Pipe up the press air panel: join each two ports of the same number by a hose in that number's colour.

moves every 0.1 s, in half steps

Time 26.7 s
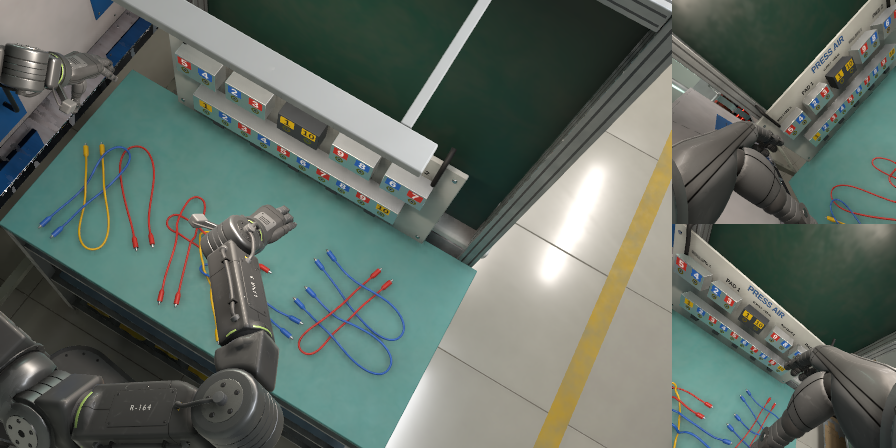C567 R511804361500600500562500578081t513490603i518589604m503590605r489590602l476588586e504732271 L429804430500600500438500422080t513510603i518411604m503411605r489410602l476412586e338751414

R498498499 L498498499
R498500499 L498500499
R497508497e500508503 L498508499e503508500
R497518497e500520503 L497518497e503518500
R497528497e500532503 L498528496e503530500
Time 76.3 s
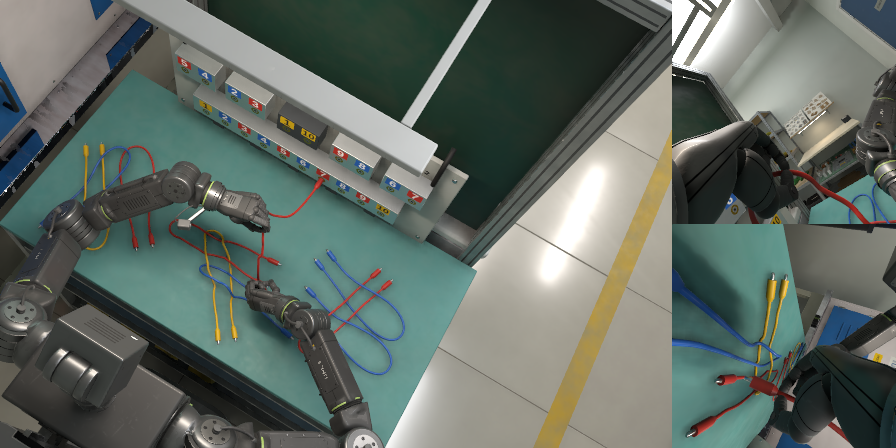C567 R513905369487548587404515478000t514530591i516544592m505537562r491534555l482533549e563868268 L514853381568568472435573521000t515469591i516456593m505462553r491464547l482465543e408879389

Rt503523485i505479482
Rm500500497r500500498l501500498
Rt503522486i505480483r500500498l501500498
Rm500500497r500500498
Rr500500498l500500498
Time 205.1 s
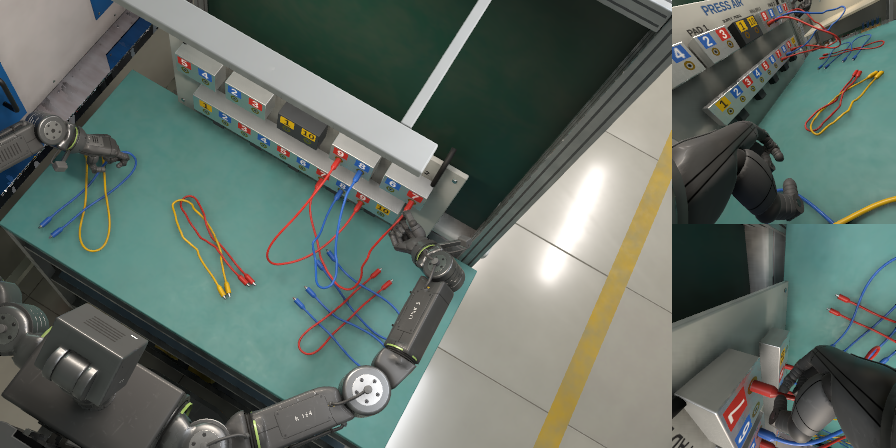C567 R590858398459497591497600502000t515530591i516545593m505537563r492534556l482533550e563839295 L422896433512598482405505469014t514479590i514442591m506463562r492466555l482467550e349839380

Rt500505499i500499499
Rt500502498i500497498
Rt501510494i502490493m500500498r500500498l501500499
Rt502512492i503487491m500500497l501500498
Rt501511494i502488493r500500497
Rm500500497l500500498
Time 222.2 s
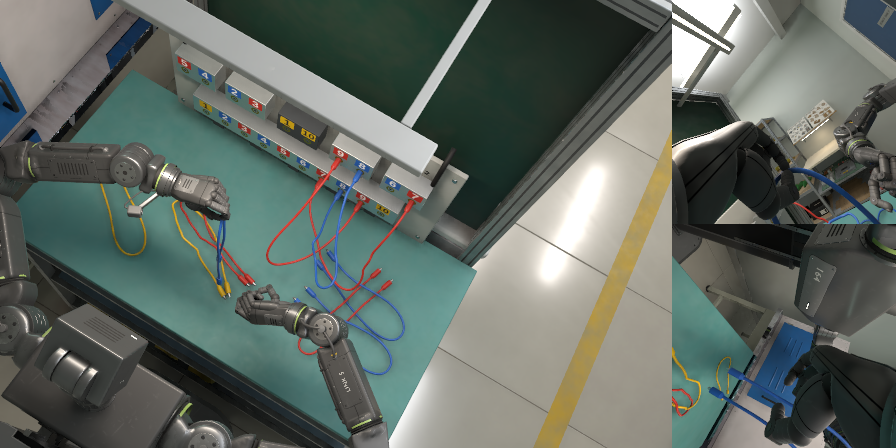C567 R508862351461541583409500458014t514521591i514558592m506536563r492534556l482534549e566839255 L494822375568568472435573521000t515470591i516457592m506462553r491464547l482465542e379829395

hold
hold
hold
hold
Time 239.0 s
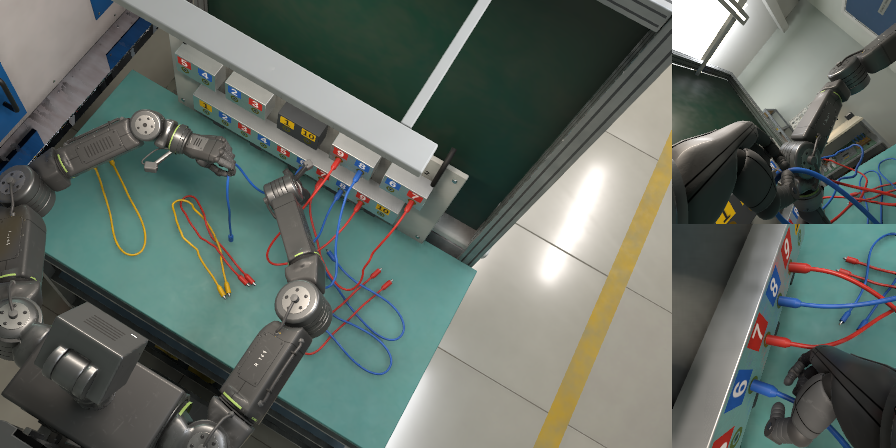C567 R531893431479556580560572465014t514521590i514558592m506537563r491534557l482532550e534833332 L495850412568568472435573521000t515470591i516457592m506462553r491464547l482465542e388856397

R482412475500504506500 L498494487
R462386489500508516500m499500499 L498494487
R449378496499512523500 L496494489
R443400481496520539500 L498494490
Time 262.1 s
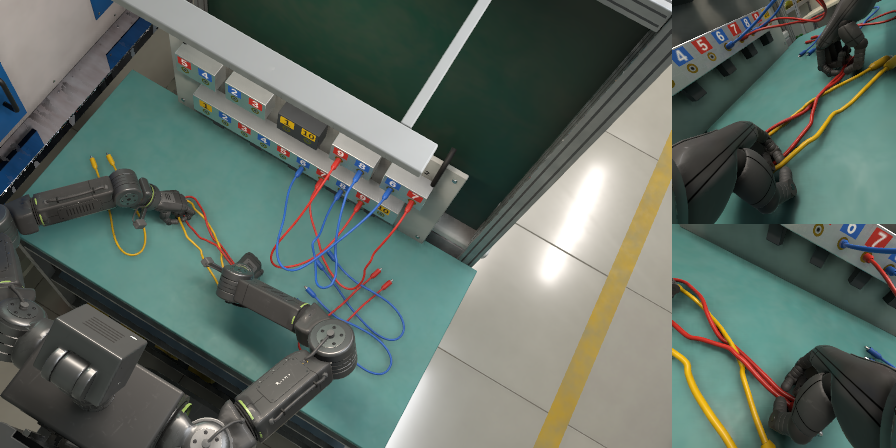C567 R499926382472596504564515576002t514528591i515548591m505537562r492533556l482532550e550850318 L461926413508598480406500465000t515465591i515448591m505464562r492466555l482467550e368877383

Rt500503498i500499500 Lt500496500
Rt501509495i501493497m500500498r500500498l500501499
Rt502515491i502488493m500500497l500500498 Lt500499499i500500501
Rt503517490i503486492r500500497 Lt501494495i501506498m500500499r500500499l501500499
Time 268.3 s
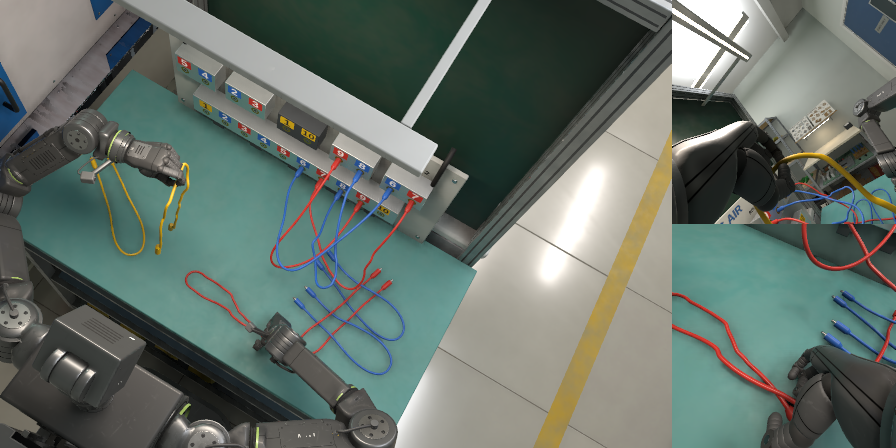C567 R516924342454588486544536583028t513512591i513567589m506537562r492534554l482534548e567845274 L473822390568568472435573521000t515462589i515449590m505462553r491464547l482465543e374856393

Rl500500501 L594498432e561488520
Ri496511503 L588498436e563484519
R506502500 L579498444e555482515
R514484502i496511504l501499501 L563500456
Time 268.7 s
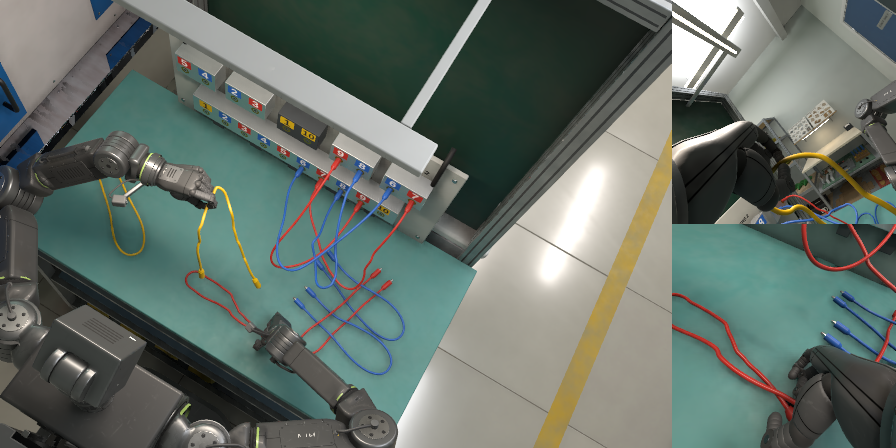C567 R516924342454588487544536583028t513512591i513568589m506537562r492534555l482534549e567845274 L488822379568568472435573521000t515462589i515449590m505462553r491464547l482465543e385853397

R526458503497508510500i496511504 L544500469
R531428503498522527500 L523498482
R531402500498538546500i500497500
R528392495495552559500i501490499 L498496493
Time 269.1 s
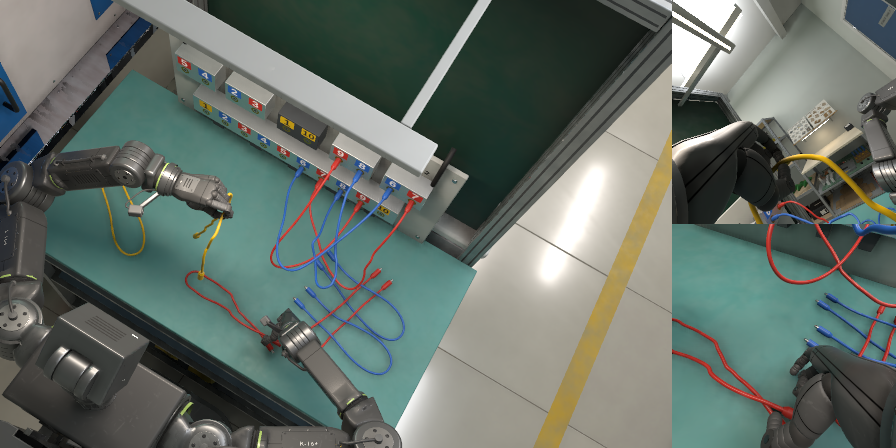C567 R521914342442581491547542577033t513512591i511578593m506537562r492534555l482533550e568841265 L494822375568568472435573521000t515462589i515449590m505462553r491464547l482465543e389851398

R521396494490560565500i502489498
R514408496480564564500 L498500499
R506422500470564561500
R497434503461562559500i500499500
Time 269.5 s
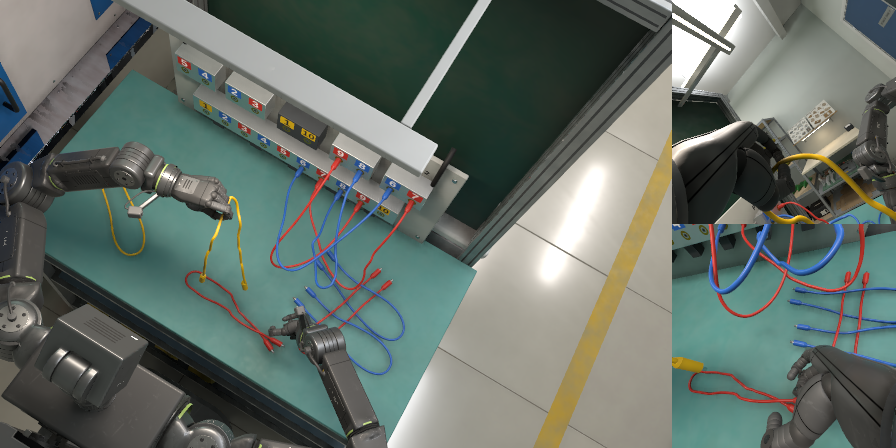C567 R523897342417555511551567553028t513512591i513567591m506537562r492534555l482533550e566840253 L494822375568568472435573521000t515462589i515449590m505462553r491464547l482465543e389851397

R492442504455560556500
R486450504449560554500
R485454503446558551500
R482458503443556552500
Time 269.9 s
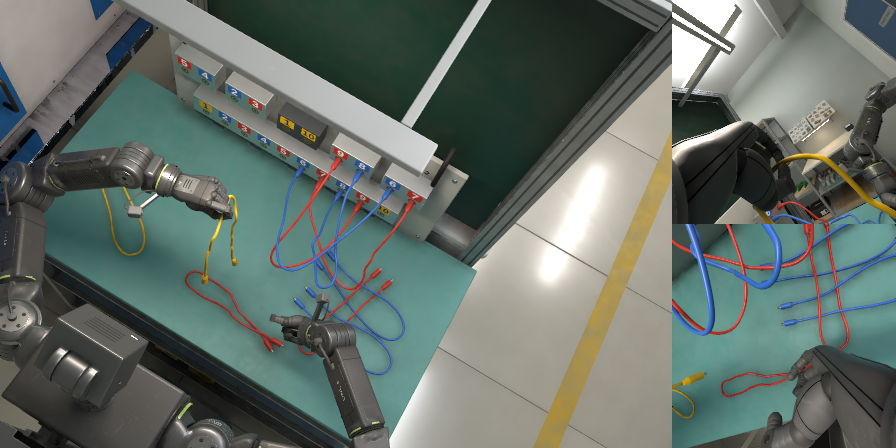C567 R521887344410532531537592513027t513512591i513567591m506537562r492534555l482533550e566839253 L494822375568568472435573521000t515462589i515449590m505462553r491464547l482465543e389851397

R481460505442554550500e503484518
R478462505442552550500e503484518
R478464505442552550500e502484520
R478464505440552549500
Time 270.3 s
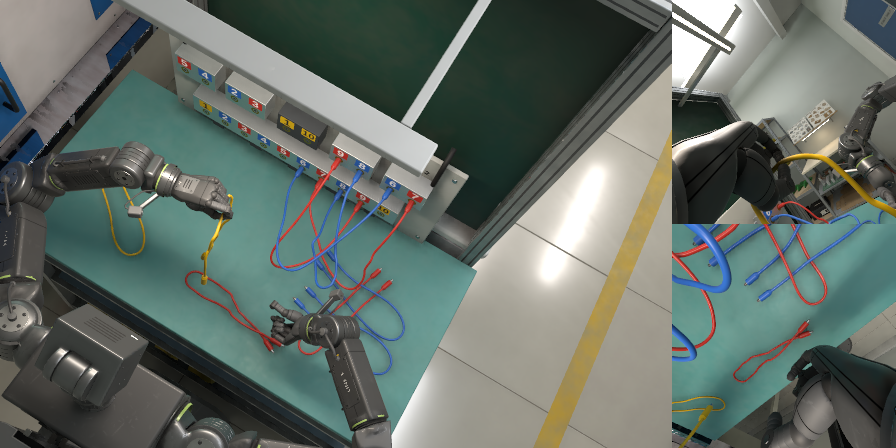C567 R518880345416519551505596472027t513512591i513567591m506537562r492534555l482533550e566837256 L494822375568568472435573521000t515462589i515449590m505462553r491464547l482465543e389852398

R476464506440552549500
R475464505439552551500
R475464505441552552500
R475462505441552552500
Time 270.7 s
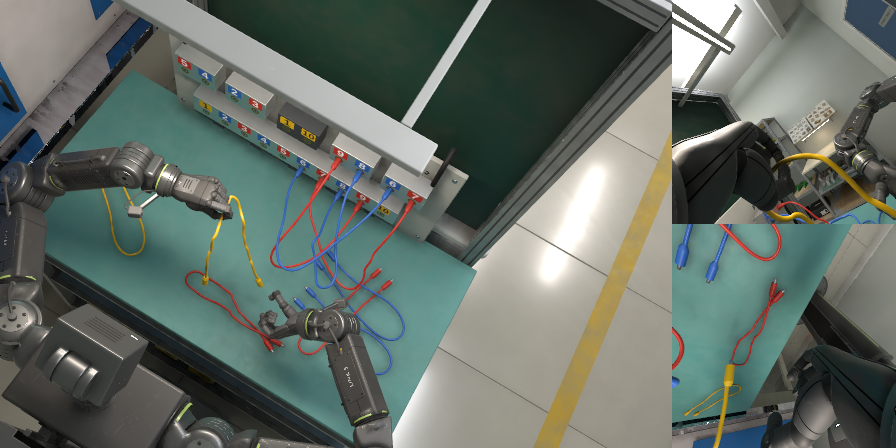C567 R515874347430518569465576445027t513512591i513567591m506537562r492534555l482533550e566835257 L494822375568568472435573521000t515462589i515449590m505462553r491464547l482465543e389851398

R475462505440552549500
R474460507440552549500
R474460507440552549500
R475460508442552550500e498490493
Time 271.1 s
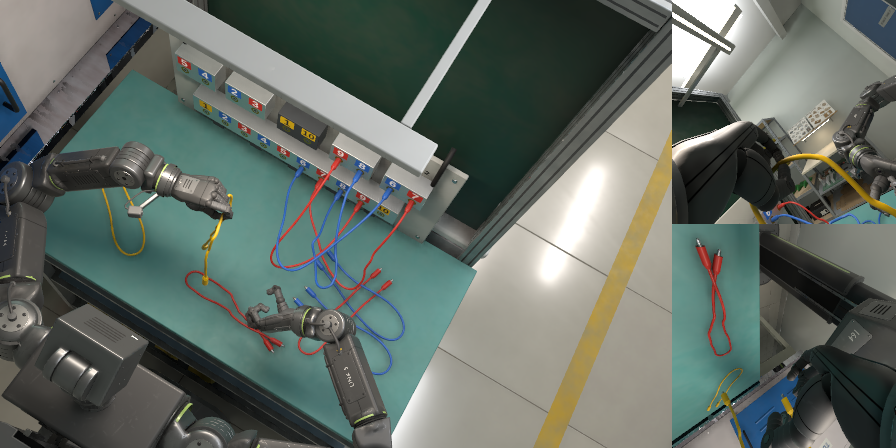C567 R511868349448527581429539441027t513512591i513567591m506537562r492534555l482533550e566835256 L494822375568568472435573521000t515462589i515449590m505462553r491464547l482465543e389852398

R476464506444548547500
R482470506455540538500
R486478504468528528500
R492488501483516517500
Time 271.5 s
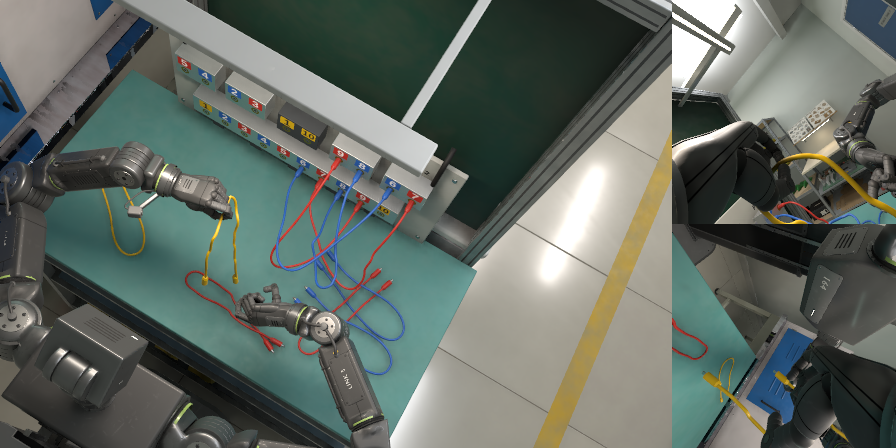C567 R509863350461539583410504456027t513512591i513567591m506537562r492534555l482533550e566834255 L494822375568568472435573521000t515462589i515449590m505462553r491464547l482465543e389851398

R496494499494506508500
hold
hold
hold
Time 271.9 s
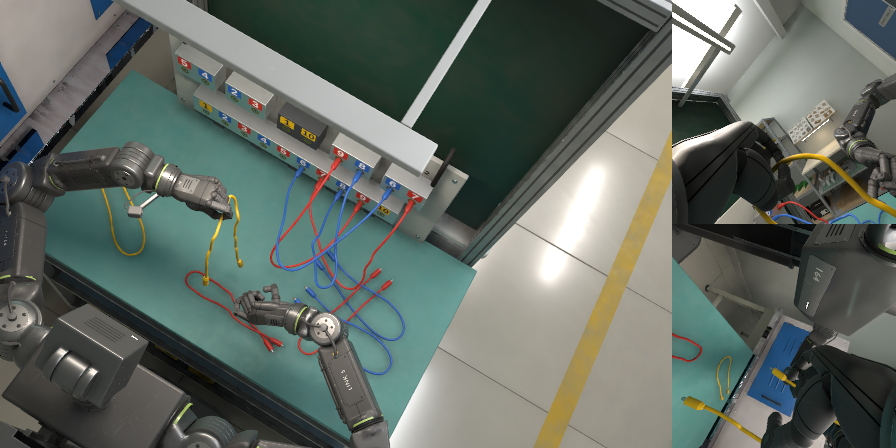C567 R508862351462541583409500458027t513512591i513567591m506537562r492534555l482533550e566834255 L494822375568568472435573521000t515462589i515449590m505462553r491464547l482465543e389851398

hold
hold
R496500499 L496498499
hold
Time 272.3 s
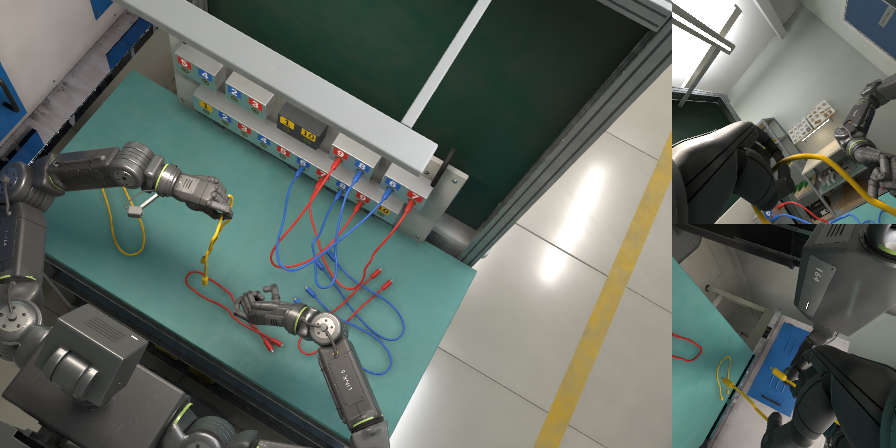C567 R508862351462540583409500458027t513512591i513567591m506537562r492534555l482533550e566834255 L494822375568568472435573521000t515462589i515449590m505462553r491464547l482465543e389851397

hold
L497500497
hold
hold
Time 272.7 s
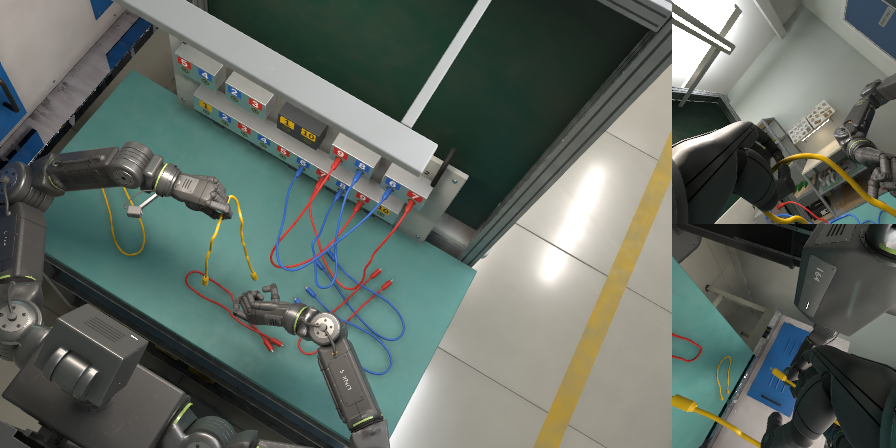C567 R508862351462540583409500458027t513512591i513567591m506537562r492534555l482533550e566834255 L494822375568568472435573521000t515462589i515449590m505462553r491464547l482465543e389852397

hold
hold
hold
hold
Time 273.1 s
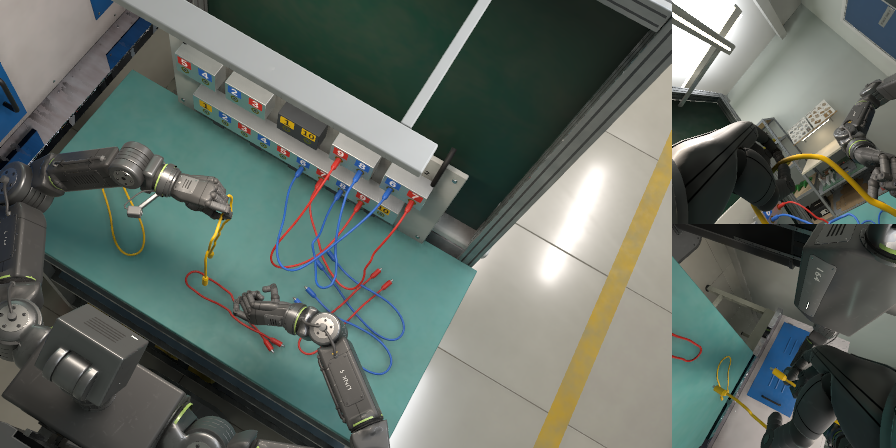C567 R508862351462540583409500458027t513512591i513567591m506537562r492534555l482533550e566834255 L494822375568568472435573521000t515462589i515449590m505462553r491464547l482465543e389852397

hold
hold
hold
hold
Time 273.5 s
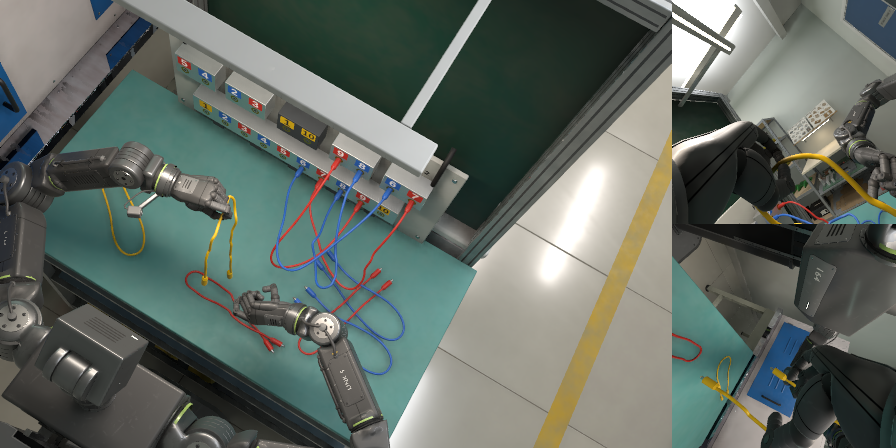C567 R508862351462540583409500458027t513512591i513567591m506537562r492534555l482533550e566834255 L494822375568568472435573521000t515462589i515449590m505462553r491464547l482465543e389852397

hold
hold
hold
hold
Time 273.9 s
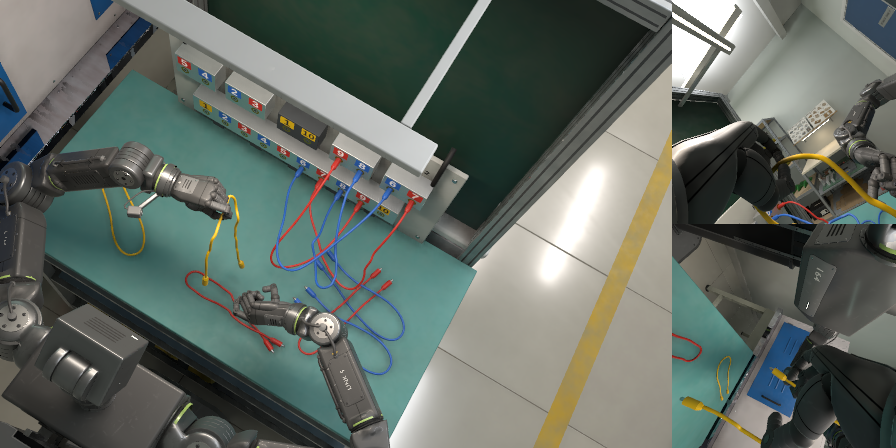C567 R508862351462540583409500458027t513512591i513567591m506537562r492534555l482533550e566834255 L494822375568568472435573521000t515462589i515449590m505462553r491464547l482465543e389852397

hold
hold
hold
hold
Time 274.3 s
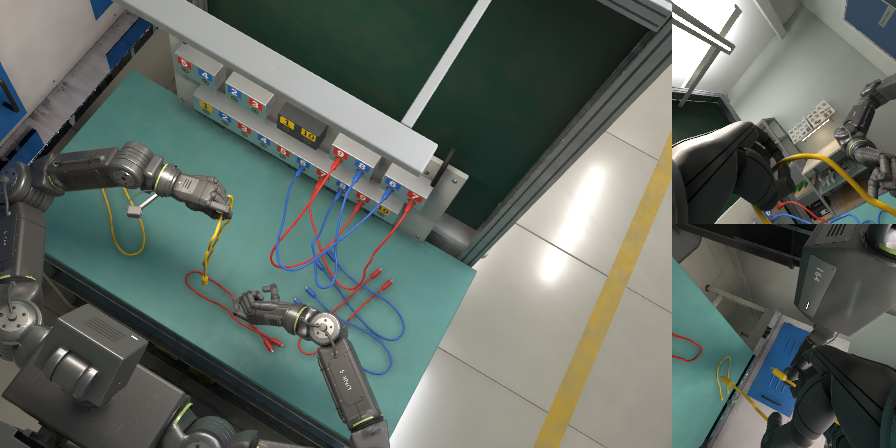C567 R508862351462540583409500458027t513512591i513567591m506537562r492534555l482533550e566834255 L494822375568568472435573521000t515462589i515449590m505462553r491464547l482465543e389852397

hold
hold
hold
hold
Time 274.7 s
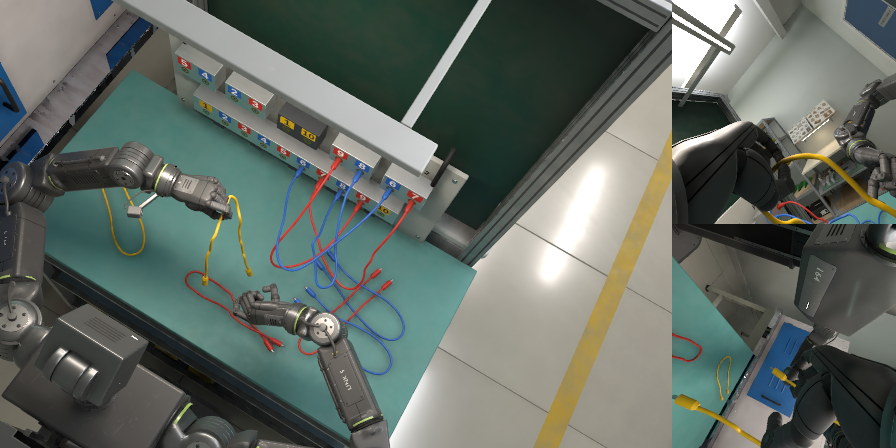C567 R508862351462540583409500458027t513512591i513567591m506537562r492534555l482533550e566834255 L494822375568568472435573521000t515462589i515449590m505462553r491464547l482465543e389852397

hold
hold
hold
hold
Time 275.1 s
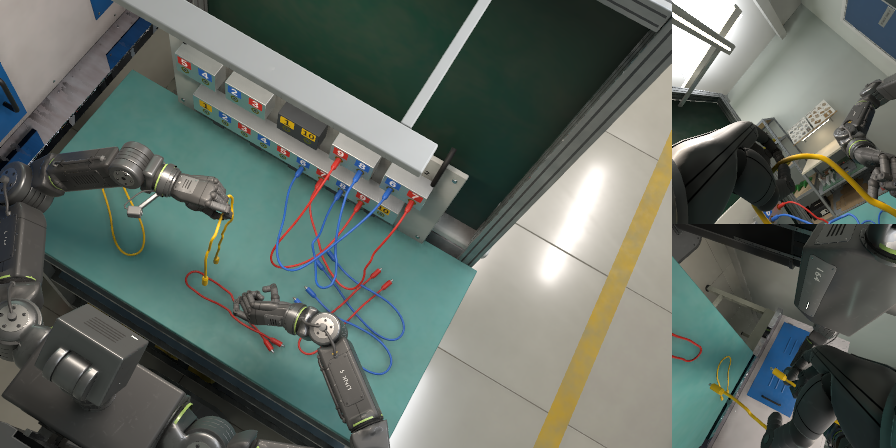C567 R508862351462540583409500458027t513512591i513567591m506537562r492534555l482533550e566834255 L494822375568568472435573521000t515462589i515449590m505462553r491464547l482465543e389852397

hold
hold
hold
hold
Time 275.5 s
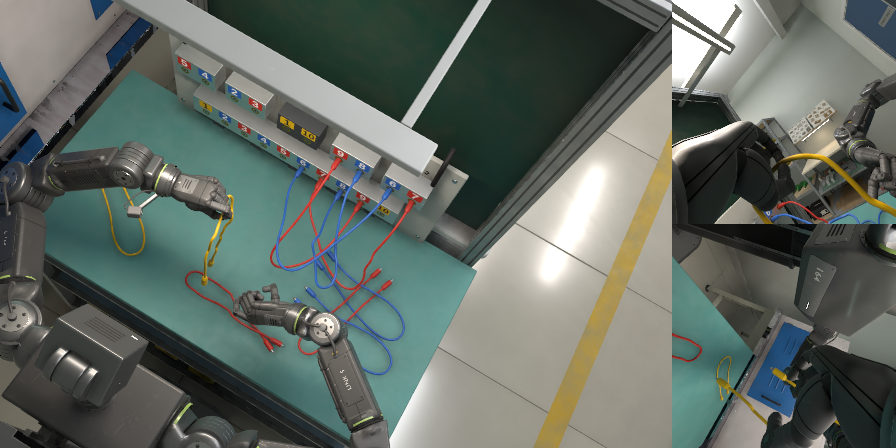C567 R508862351462540583409500458027t513512591i513567591m506537562r492534555l482533550e566834255 L494822375568568472435573521000t515462589i515449590m505462553r491464547l482465543e389852397

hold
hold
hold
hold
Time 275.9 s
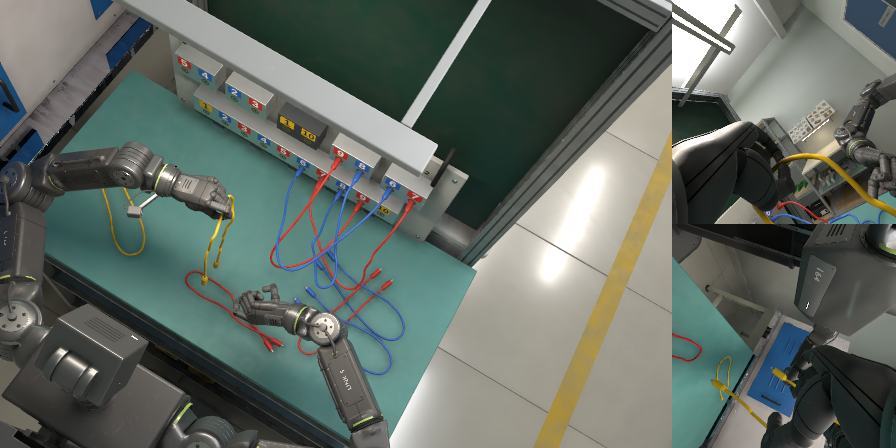C567 R508862351462540583409500458027t513512591i513567591m506537562r492534555l482533550e566834255 L494822375568568472435573521000t515462589i515449590m505462553r491464547l482465543e389852397

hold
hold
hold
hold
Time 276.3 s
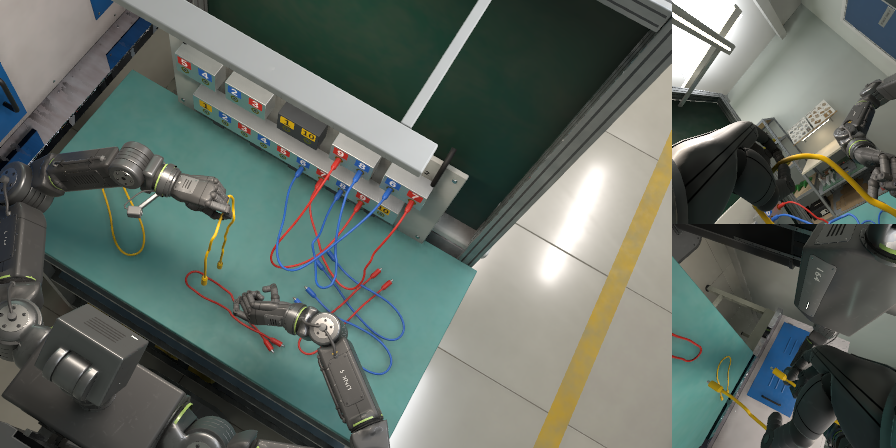C567 R508862351462540583409500458027t513512591i513567591m506537562r492534555l482533550e566834255 L494822375568568472435573521000t515462589i515449590m505462553r491464547l482465543e389852397

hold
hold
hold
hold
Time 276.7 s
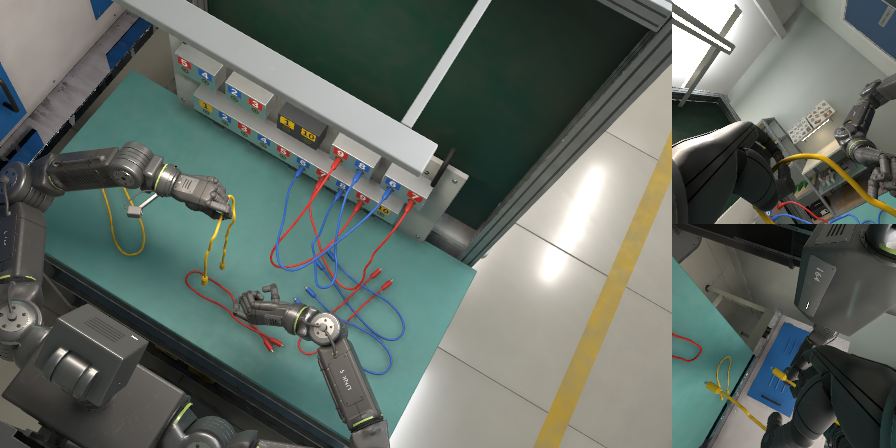C567 R508862351462540583409500458027t513512591i513567591m506537562r492534555l482533550e566834255 L494822375568568472435573521000t515462589i515449590m505462553r491464547l482465543e389852397

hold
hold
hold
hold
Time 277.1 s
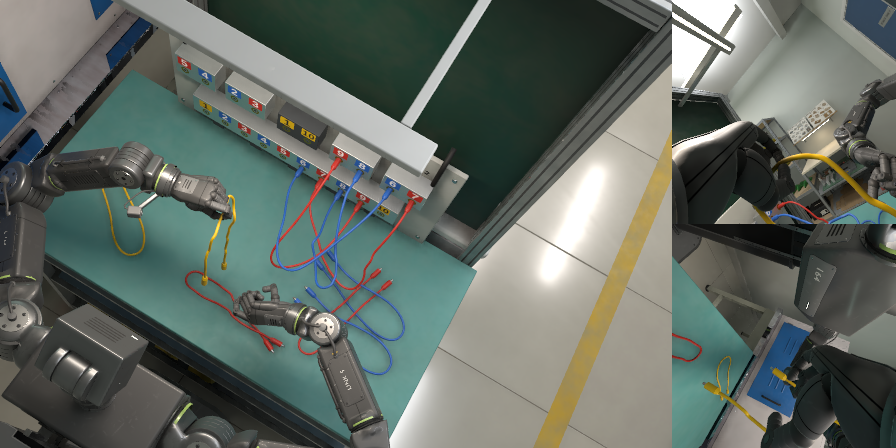C567 R508862351462540583409500458027t513512591i513567591m506537562r492534555l482533550e566834255 L494822375568568472435573521000t515462589i515449590m505462553r491464547l482465543e389852397

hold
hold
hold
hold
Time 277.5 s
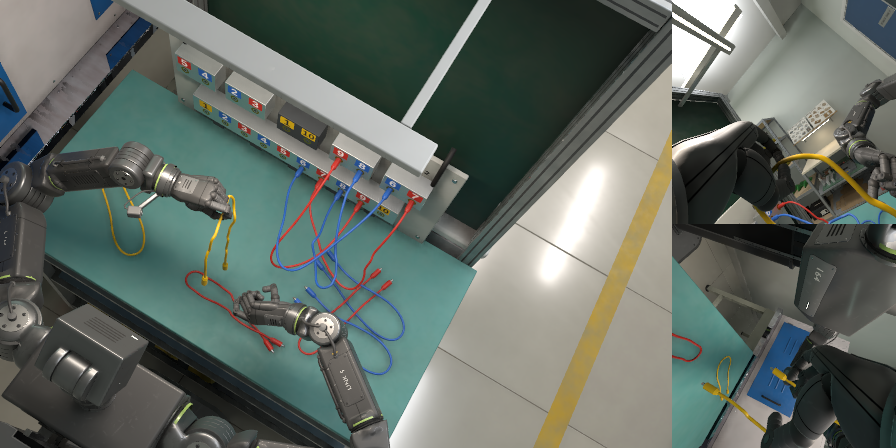C567 R508862351462540583409500458027t513512591i513567591m506537562r492534555l482533550e566834255 L494822375568568472435573521000t515462589i515449590m505462553r491464547l482465543e389852397

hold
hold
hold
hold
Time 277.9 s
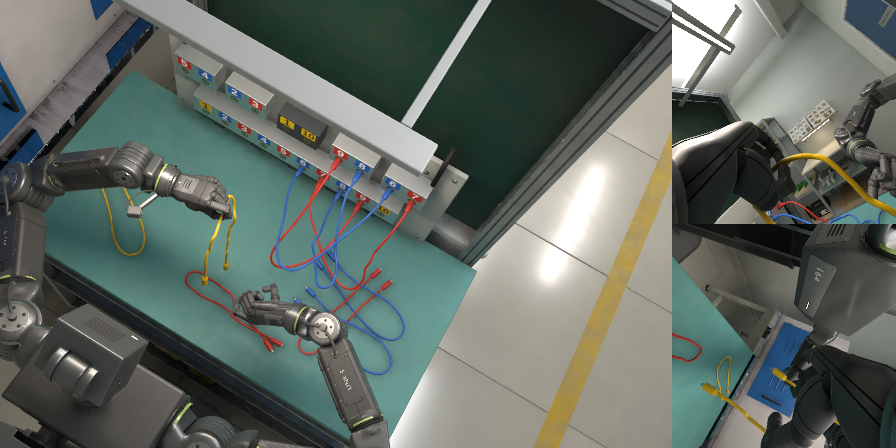C567 R508862351462540583409500458027t513512591i513567591m506537562r492534555l482533550e566834255 L494822375568568472435573521000t515462589i515449590m505462553r491464547l482465543e389852397

R489516509503500497500t500502500i500498500
R479534522504500493500t500505500i500495500
R466556537506500490500
R461568546507500488500i500495500
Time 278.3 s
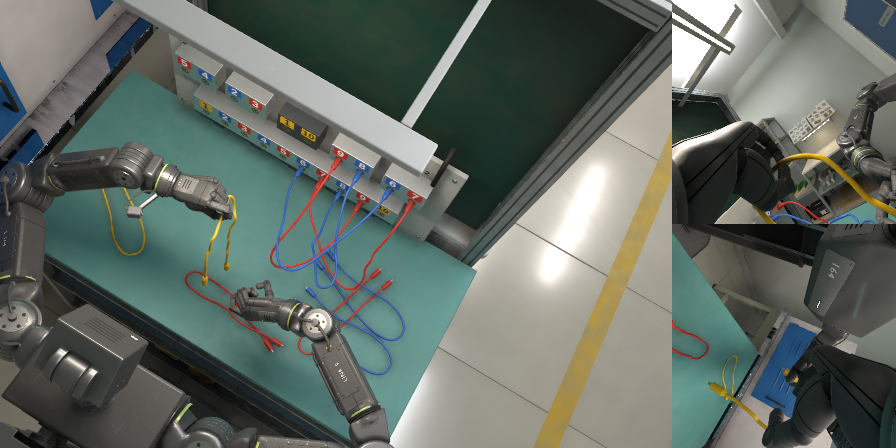C567 R505868355463540584409504458021t513516591i514562592m506537562r492534555l482533550e567833260 L494822375568568472435573521000t515462589i515449590m505462553r491464547l482465543e389852397

R457578550507500488500t500502500i500495500
R457578550507500488500
R461568543509500489500t500498500i500498500
R470554532508500491500t500504499i501493498m500500499r500500499l500500499
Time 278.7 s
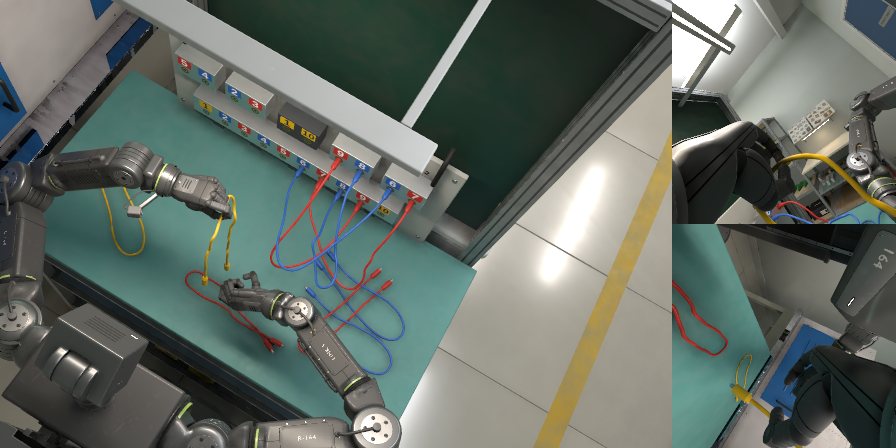C567 R498881364465538586410512458018t513517591i514558592m506537562r492534555l482533550e567836274 L494822375568568472435573521000t515462589i515449590m505462553r491464547l482465543e389852397

R482532519t501504500i500499500m499500500r500499500l500500501
Rt501504499i501496499m500500499l500501500
Rt501501500i500503501m500500501l500500501
hold
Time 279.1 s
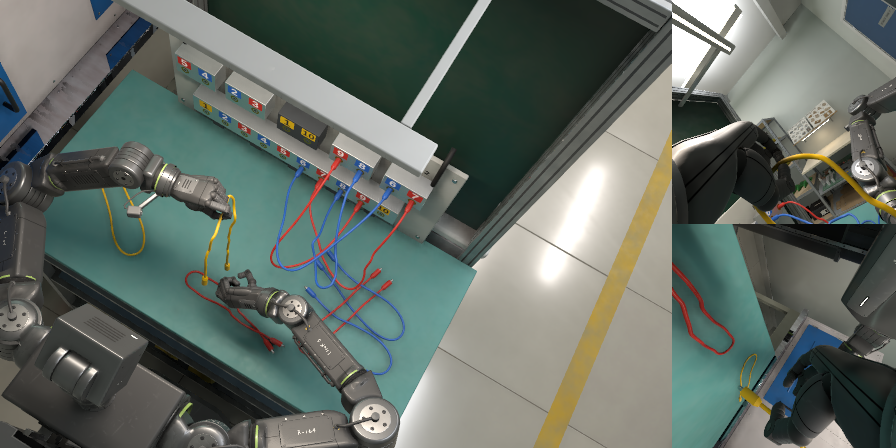C567 R497884365466538586410514458013t514521590i515556591m505537562r492533555l482533550e567837278 L494822375568568472435573521000t515462589i515449590m505462553r491464547l482465543e389852397

hold
R493510512
R488518527
R482522537500500497500
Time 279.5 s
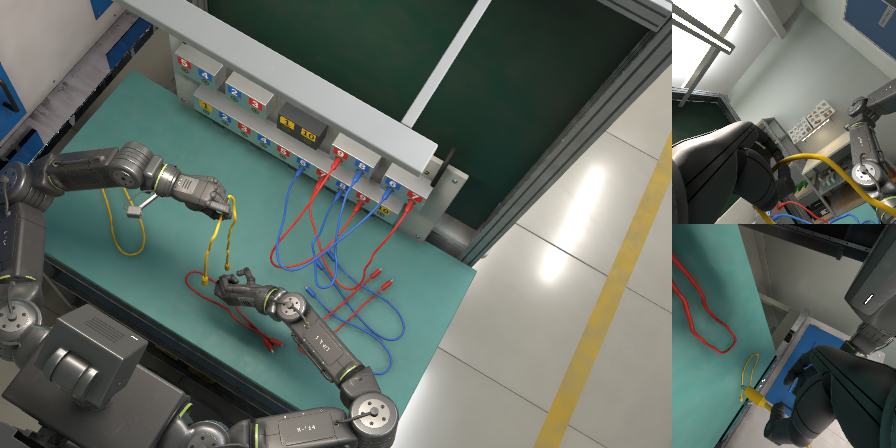C567 R496886368466538586410514458014t514521590i515557592m505537563r492533556l482533550e567838281 L494822375568568472435573521000t515462589i515449590m505462553r491464547l482465543e389852397

R481516541
R481508539
R483502533
R489500519
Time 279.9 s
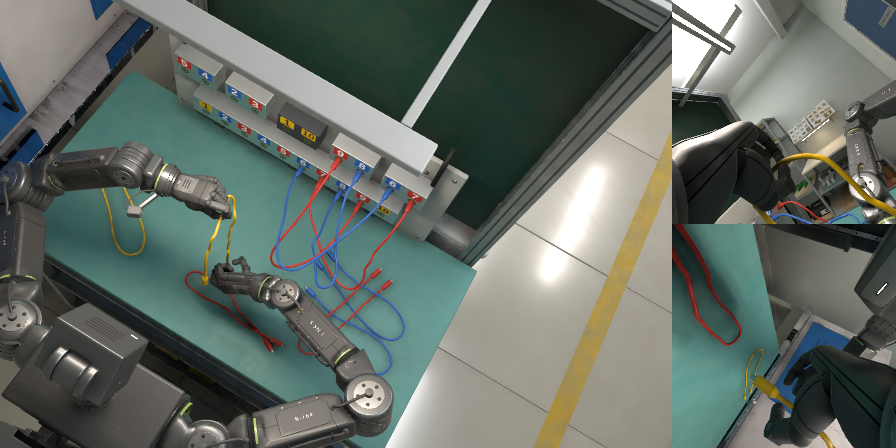C567 R493888375466538586410515458014t514521590i515558592m505537563r492533556l482533550e565839289 L494822375568568472435573521000t515462589i515449590m505462553r491464547l482465543e389852397

R494498508
hold
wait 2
Rt500503500i500497500
Rt500505500i500495500
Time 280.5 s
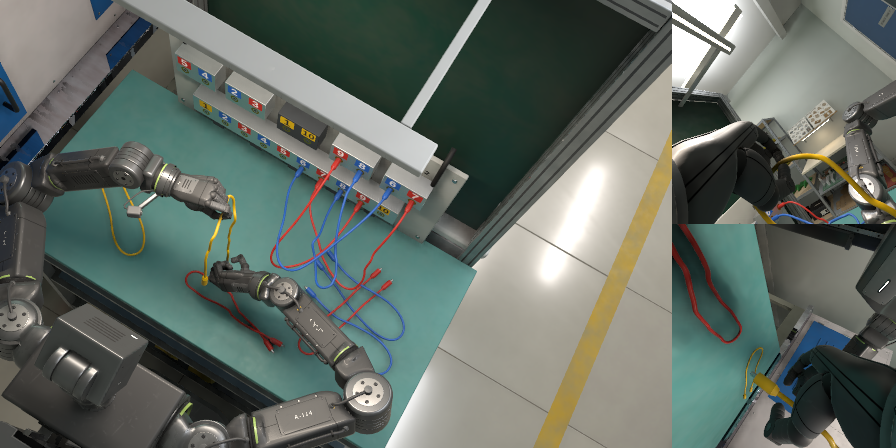C567 R492888376466538586410515458014t514521590i515557592m505537563r492533556l482533550e565839290 L494822375568568472435573521000t515462589i515449590m505462553r491464547l482465543e389852397

Ri500495500
Ri500495500
Rt500502500i501495500
Rt500502500i501495500
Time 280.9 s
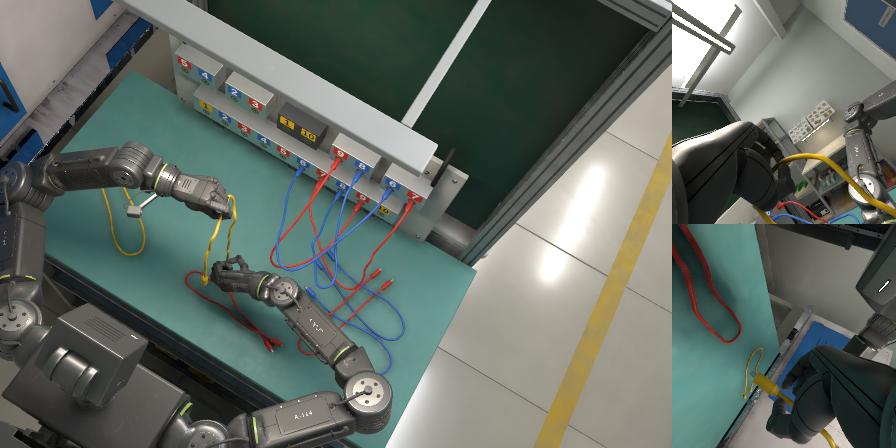C567 R492888376466538586410515458006t514526590i515551592m505537563r492533556l482533550e565839290 L494822375568568472435573521000t515462589i515449590m505462553r491464547l482465543e389852397

Rt500502500i501495500
Rt500503500i500495500
Rt500503500i500495500
Rt500504500i500495499
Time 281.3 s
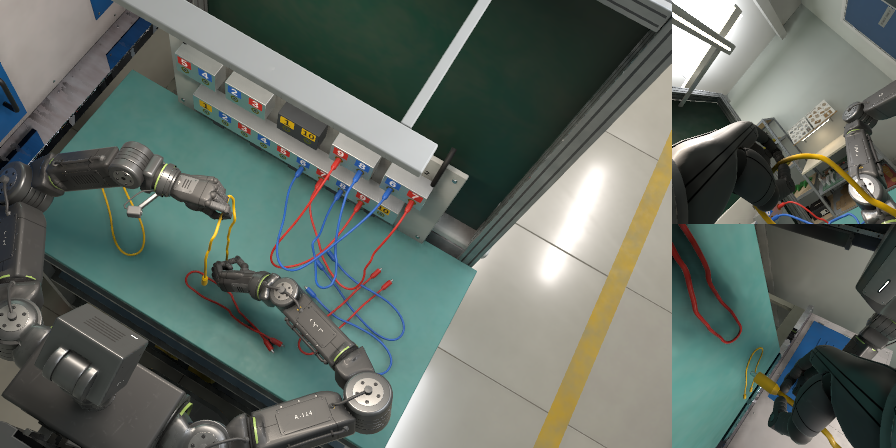C567 R492888376466538586410515458000t514528591i516545592m505537563r492533556l482533550e565839290 L494822375568568472435573521000t515462589i515449590m505462553r491464547l482465543e389852397

Rt500504500i501495499
Rt500505499i501495498
Rt500503499i501494497
Rt501509495i502491494m500500498r500501499l500500499
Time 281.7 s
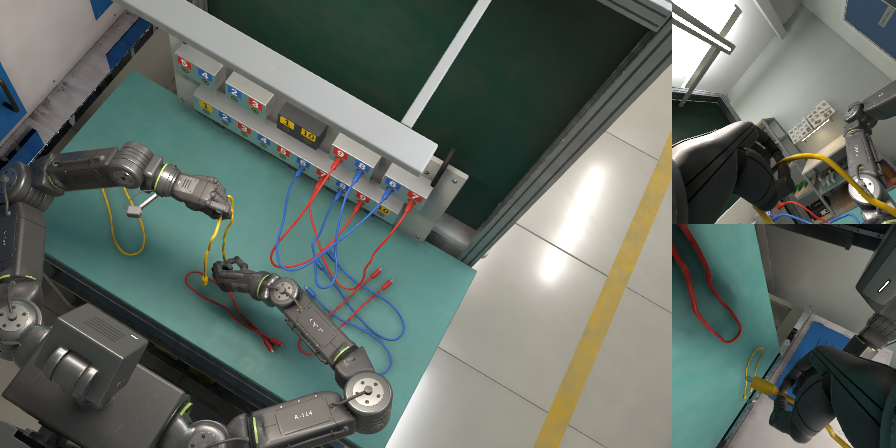C567 R492888376466538586410515458000t514529591i516544593m505537563r492533556l482533550e565839290 L494822375568568472435573521000t515462589i515449590m505462553r491464547l482465543e389852397

Rt503517489i504484487m500500497r500500498l500500498
Rt504523484i506479481r500500497l501500498
Ri505480482m500500497l501500498
Rm500500497r500500498l501501498
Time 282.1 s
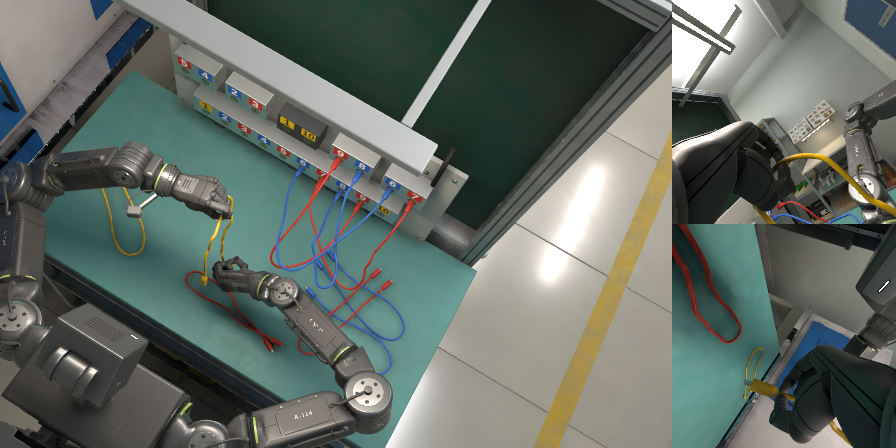C567 R492888376466538586410515458000t515530590i516544592m505537560r492533553l483533548e565839290 L494822375568568472435573521000t515462589i515449590m505462553r491464547l482465543e389852397

Rt502518488i504483486r500500498
Rt502514492i503487490m500500497r500500498l500500498
Rt501511494i502489493r500500498l500500498
Rm500500497r500500498
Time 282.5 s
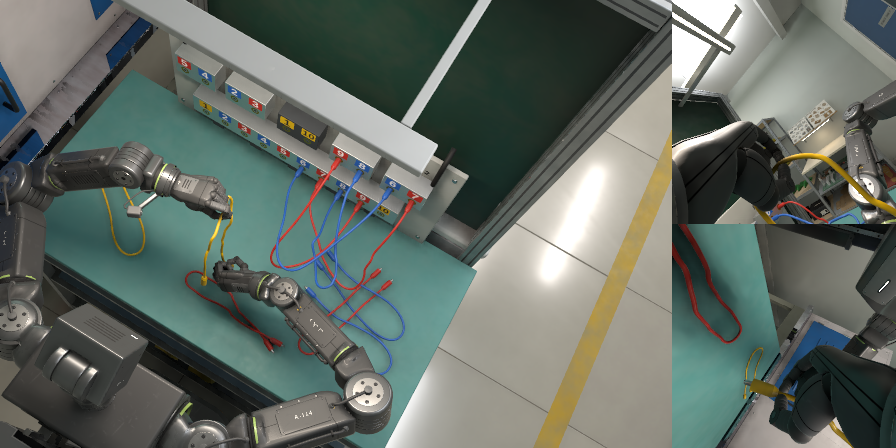C567 R492888376466538586410515458000t515530591i516544592m506537556r492533551l482533546e565839290 L494822375568568472435573521000t515462589i515449590m505462553r491464547l482465543e389852397

Rr500500498l500500498
Rm500500498r500501498
R502494501504498495500m500501498l500501498 L498500499
R507478511509494484500e493462515 L500502503
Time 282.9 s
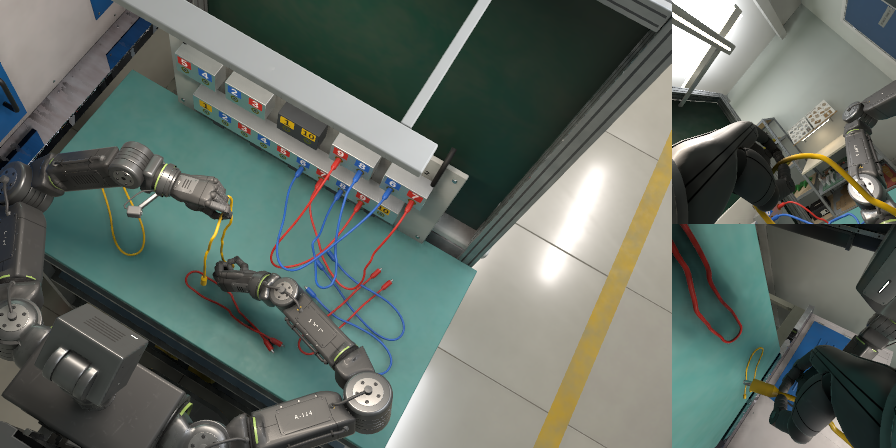C567 R493887376466538586411517458000t515530591i516544592m506538553r492534548l482534543e565839290 L494822375568568472435573521000t515462589i515449590m505462553r491464547l482465543e389852397

R513456522517488467500r499501499 L502506504
R520432532527482449500l500501499 L504512508
R525418539533476436500 L505516510
R528408544536474429500t501513493i502487491r500501499 L505518512
